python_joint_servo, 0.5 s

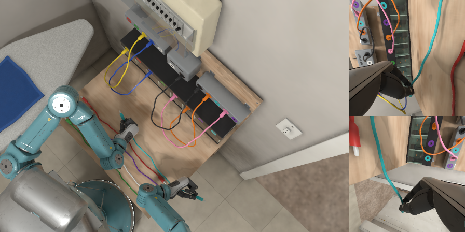R joints 136 37 -133 138 46 -101 72, 488 -296 85, 15 -79 -60, 98 18 1, 0, tips 15 38 125, 17 53 126, 6 44 67. L joints 129 6 -118 120 62 -105 81, 498 121 87, 22 74 -64, -97 24 -6, 0, tips 15 -38 125, 17 -54 126, 7 -45 63. Torso joints 191. Base. Camera 419 -250 1486, 17 17 -97, 71 -71 0
right.servo_j([2.367, 0.641, -2.325, 2.404, 0.797, -1.754, 1.256])
right.gripper.move(0.000)
right.move_thumb(0.015, 0.038, 0.125)
right.move_index(0.017, 0.053, 0.126)
right.move_middle(0.006, 0.044, 0.067)
left.servo_j([2.257, 0.103, -2.066, 2.093, 1.074, -1.827, 1.415])
left.gripper.move(0.000)
left.move_thumb(0.015, -0.038, 0.125)
left.move_index(0.017, -0.054, 0.126)
left.move_middle(0.007, -0.045, 0.063)
torso.move(0.191)
base.move(0.000, 0.000, 0.000)

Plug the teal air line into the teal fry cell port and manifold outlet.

right.servo_j([2.466, 0.779, -2.188, 2.439, 0.768, -1.551, 0.792])
right.gripper.move(0.001)
right.move_thumb(0.015, 0.048, 0.122)
right.move_index(0.018, 0.044, 0.123)
right.move_middle(0.006, 0.044, 0.068)
left.servo_j([2.419, 0.209, -1.939, 2.137, 0.951, -1.576, 1.173])
left.move_thumb(0.016, -0.053, 0.120)
left.move_index(0.019, -0.038, 0.120)
